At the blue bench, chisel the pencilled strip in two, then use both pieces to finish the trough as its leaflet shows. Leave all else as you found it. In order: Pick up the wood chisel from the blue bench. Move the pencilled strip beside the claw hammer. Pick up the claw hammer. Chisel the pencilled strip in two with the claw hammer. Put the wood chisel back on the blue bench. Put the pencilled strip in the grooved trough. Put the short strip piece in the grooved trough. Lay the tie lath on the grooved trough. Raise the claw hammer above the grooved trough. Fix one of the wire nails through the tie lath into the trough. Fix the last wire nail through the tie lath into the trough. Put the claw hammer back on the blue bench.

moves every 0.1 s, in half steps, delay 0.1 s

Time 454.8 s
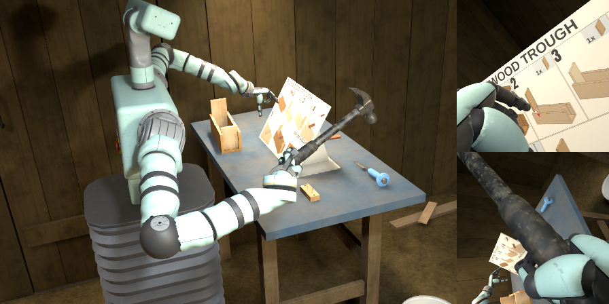C525 R518641564474468591564565541000t533556580i518529562m498529560e447646482 L522683759534594502426528439060t513510603i513411604m505463562e422618746

L533440543445482464500e520466495
L529422550444482462500e518460493
L520408553445482464500e514458492
L508408551451486467500e509462492
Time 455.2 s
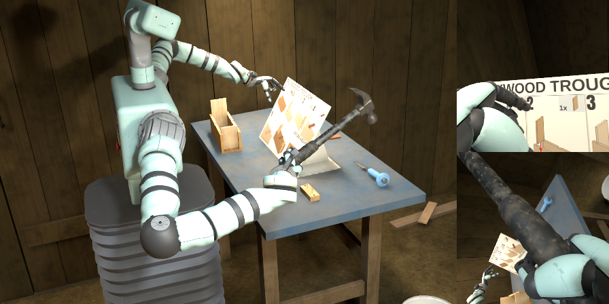C525 R518642564474468591564565541000t533556580i518529562m498529560e447646482 L531671767558577473441517421060t513510603i513411604m505463562e427610745

L499416542459490473500e504470493
L495434532471492481500e501480496
L495462518485496490500e500490497
Le501496499
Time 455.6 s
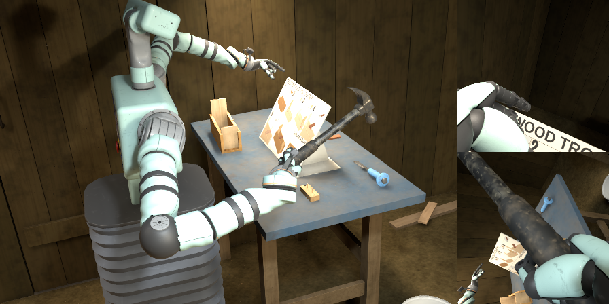C525 R518642564474468591564565541000t533556580i518529562m498529560e447646482 L533653775574553458450501413060t513510603i513411604m505463562e428603744

hold
L497496500
hold
hold
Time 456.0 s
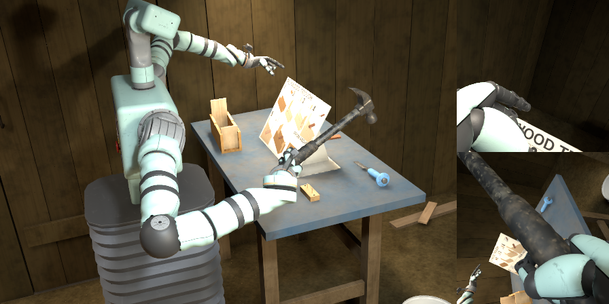C525 R518642564474468591564565541000t533556580i518529562m498529560e447646482 L533651776575550457451500413060t513510603i513411604m505463562e428603743

L496498499499500499500
hold
hold
L497496500
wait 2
B498504497
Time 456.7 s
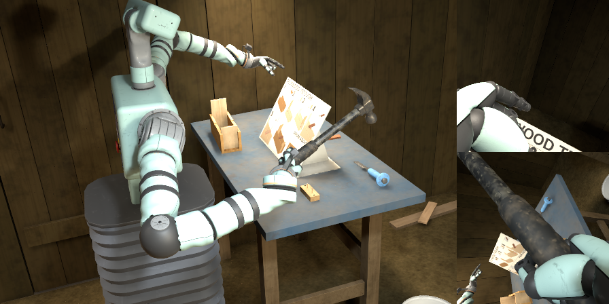C525 R518642564474468591564565541000t533556580i518529562m498529560e447646482 L533651776575550457451500413060t513510603i513411604m505463562e428603744

B496510492
B493516487
B491521482
B489527477
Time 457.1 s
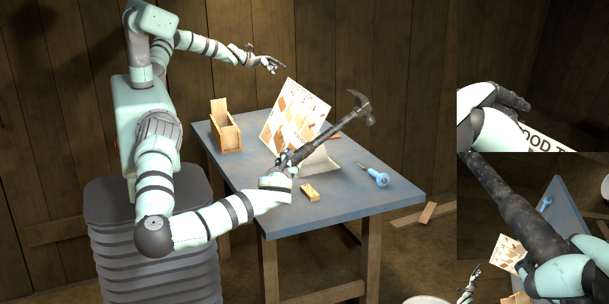C525 R515642564476468592565565540000t533556580i518529562m498529560e441646484 L535650776574550456449500414060t513510603i513411604m505463562e428603747

B486533472
B484539468
B482543464
B481547461
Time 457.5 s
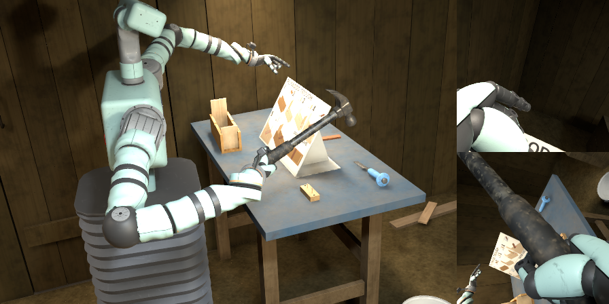C525 R501642569483468593568565534000t533556580i518529562m498529560e422646496 L538651779570550449442500419060t513510603i513411604m505463562e430603758

B479552457
B478556454
R496494507500500492500 B477559451
R497494506 B476562449
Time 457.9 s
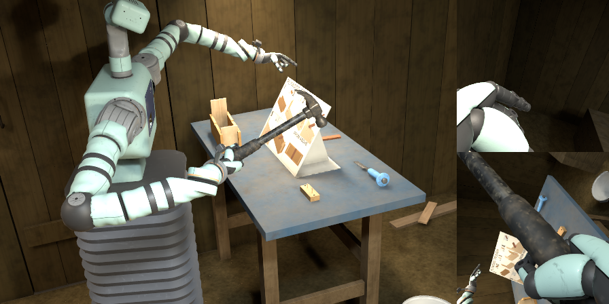C525 R481642579496468595572565525000t533556580i518529562m498529560e393646517 L545650783563550441432500427060t513510603i513411604m505463562e436603776

B475564447
B475565446
B474566445
B474567445
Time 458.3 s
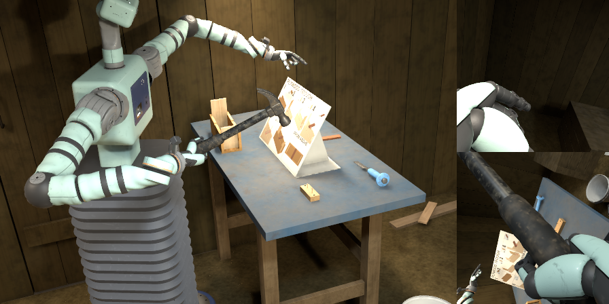C525 R459642596511468594575564513000t533556580i518529562m498529560e362647548 L555651786553550431421500439060t513510603i513411604m505463562e446603797

B474567445
B475566445
B475565446
B475564448
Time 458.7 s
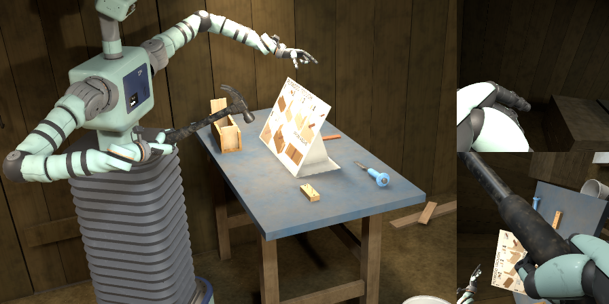C525 R438642617527468591577564500000t533556580i518529562m498529560e334647586 L565651788540550423412500453060t513510603i513411604m505463562e460603817

B476561450
B477558452
B479554455
B480551458
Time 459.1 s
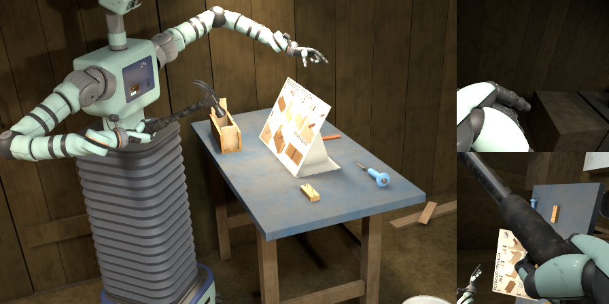C525 R423642639541468586576564488000t533556580i518529562m498529560e316647624 L575651788528550418405500468060t513510603i513411604m505463562e475603833

B481547461
B483542465
B485536470
B487531474
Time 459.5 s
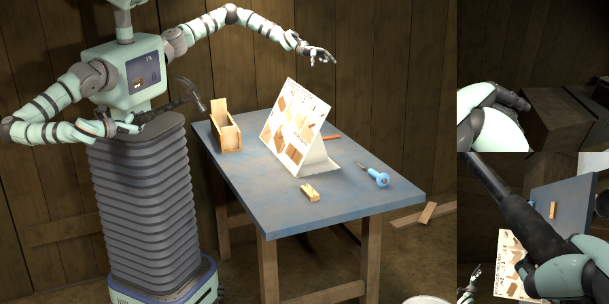C525 R414641657551468580574564479000t533556580i518529562m498529560e305647655 L583651787518550415402500479060t513510603i513411604m505463562e489603843

B490526478
B492520483
B494514489
B496508494
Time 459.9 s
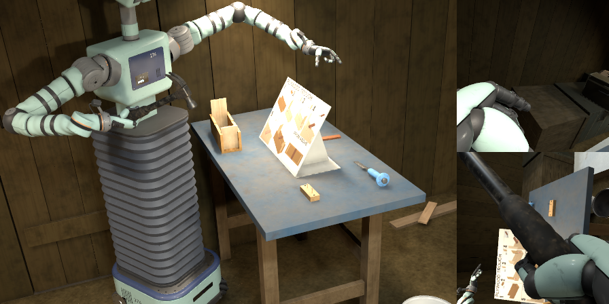C525 R409641668556468576572564474000t533556580i518529562m498529560e301647674 L587651786512550414401500486060t513510603i513411604m505463562e497603848

hold
hold
hold
hold
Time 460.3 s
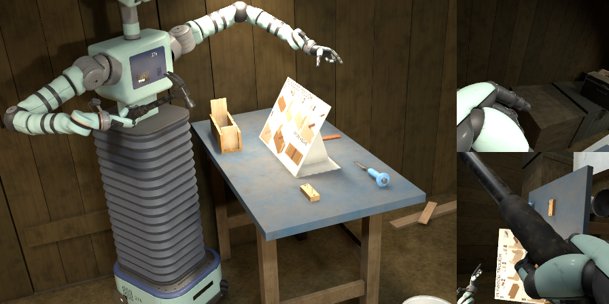C525 R408642670557468576572564473000t533556580i518529562m498529560e300647677 L587651785511550414401500487060t513510603i513411604m505463562e498603850

hold
hold
hold
hold
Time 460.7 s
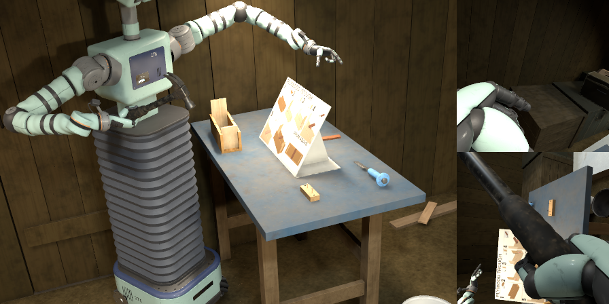C525 R408642669557468576572564474000t533556580i518529562m498529560e300647677 L587651785511550414401500487060t513510603i513411604m505463562e498603850

Lt500501500i500499500m500500501
Lt500505498i501494497m499498508
Lt499512494i502487493m498483526
Lt500516489i504484490m498451533
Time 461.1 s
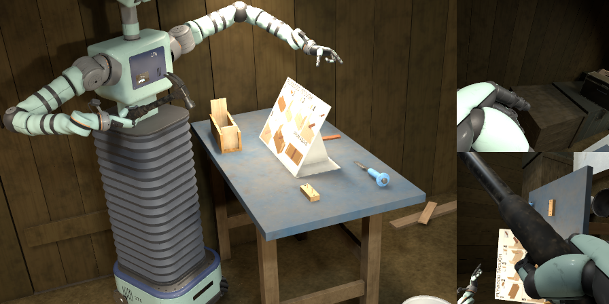C525 R408642669557468576572564474000t533556580i518529562m498529560e300647677 L587651785511550414401500487063t513512603i513409603m505463564e498603850

Lt500515489i504484489m499432520
Lt500510491i503488490m500446504
Li501492492
Li501494494m500488495
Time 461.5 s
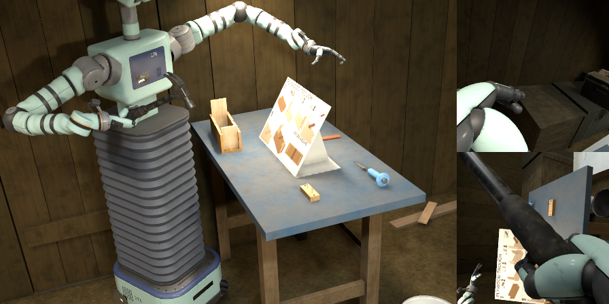C525 R408642669557468576572564474000t533556580i518529562m498529560e300647677 L587651785511550414401500487081t513529591i517393595m503401596e498603850

Li500498497m500494497
Lt491496504i502506506m500506507
Lt489487509i502506506m500511507
Lt490487509i501506506m499514507
